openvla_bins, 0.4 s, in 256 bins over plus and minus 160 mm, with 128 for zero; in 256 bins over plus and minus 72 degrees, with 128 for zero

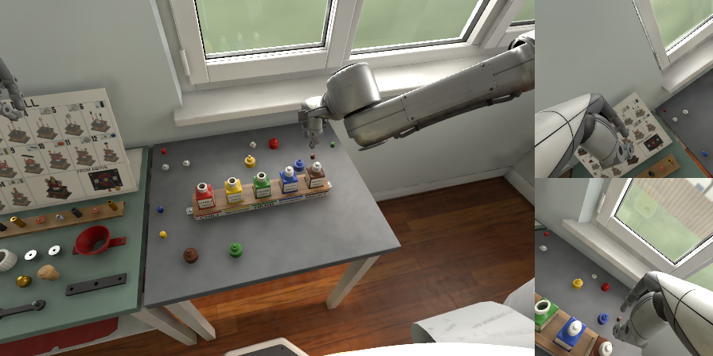R 109 -104 681, 0 63 78, -22 -76 61, 12, tips 15 30 134, 17 71 135, 7 47 80, -11 44 71. L -448 -124 465, 0 63 77, 23 75 -62, 3, tips 16 -36 133, 18 -62 133, 7 -47 79, -11 -44 70. Base. Head -13 51. Camera 657, 0 -63 -78

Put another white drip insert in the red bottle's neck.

128 128 128 128 128 128 30 128 128 128 128 128 128 128 128 128 128 128 128 163 111 191 128 128 128 28 128 128 128 128 128 128 128 128 128 128 128 128 128 128 128 128 128
